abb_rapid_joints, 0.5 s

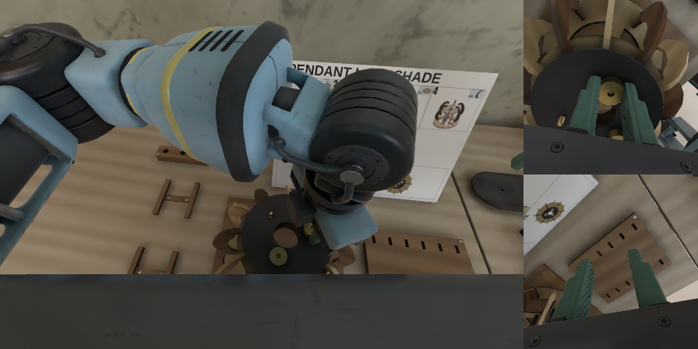R joints 129 84 -88 122 99 -102 72, 374 -417 249, 0 1 -100, -55 -83 -1, 36. L joints 116 -1 -85 112 -88 95 -139, 300 -77 194, 0 0 -100, -95 -31 0, 22. Torso joints 419. Base. Head 0 57. Camera 177 0 533, 54 0 -84, 0 -100 0
T_ROB_R: MoveAbsJ [129.2,84.5,-88.4,121.8,99.4,-101.9,71.8], vmax, fine, tool0;
T_ROB_R: g_MoveTo 35.6;
T_ROB_L: MoveAbsJ [115.7,-1.1,-84.9,111.6,-87.5,94.7,-139.2], vmax, fine, tool0;
T_ROB_L: g_MoveTo 21.6;
Set_torso [418.6];
Set_base [0.0,0.0,0.0];
Set_head [0.0,57.0];

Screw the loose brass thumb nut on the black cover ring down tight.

T_ROB_L: MoveAbsJ [115.4,-1.0,-84.6,111.4,-87.5,94.9,-151.1], vmax, fine, tool0;
T_ROB_L: g_MoveTo 36.6;
Set_base [-0.1,0.0,0.0];
